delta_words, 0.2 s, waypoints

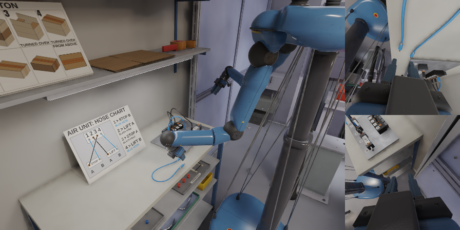R 352 619 1639, -56 77 -30, -48 0 88, 32. L 47 729 922, 30 83 47, -77 -8 63, 32. Base. Camera 810, 0 45 89, 100 0 0

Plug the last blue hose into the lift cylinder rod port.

R right 0 tipaway 0 L left 9 down 11 near 19 tipnear 4 cw 1 tipright 3 B500499500
